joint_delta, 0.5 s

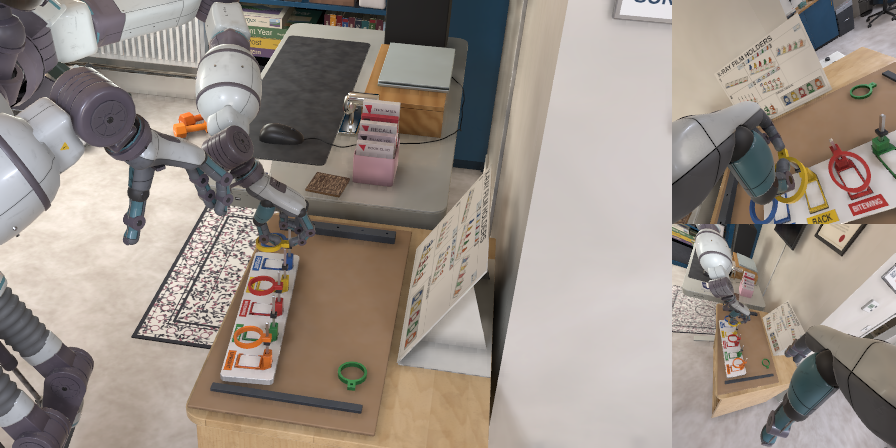R joints 82 91 -29 130 111 -74 -1, 477 -342 523, 0 0 -100, 72 70 0, 119, tips 21 -14 152, 30 130 154, 6 130 155. L joints 119 50 -125 130 -151 68 -76, 597 151 141, 3 -1 -100, -100 -4 -3, 6, tips 24 -39 133, 27 -75 135, 9 -56 78. Torso joints 470. Camera 739 -1412 1230, -2 84 -55, 100 4 3

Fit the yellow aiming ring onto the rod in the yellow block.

Rt500500500i500500500m500500500 L495501499500495500504494t501495498i501506498m500500501
